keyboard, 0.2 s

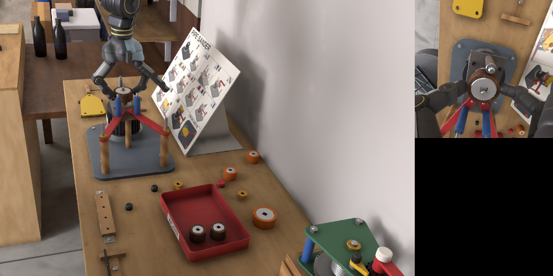R -210 584 1223, 0 100 -1, 88 0 47, 55, tips 0 -41 164, 30 125 157, 0 38 164, -30 124 157. Camera 1572, 4 51 86, 100 -7 0

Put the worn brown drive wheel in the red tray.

> x15 thumb 0 2 4 index 0 -2 2 middle 0 -5 3 ring 0 -2 2
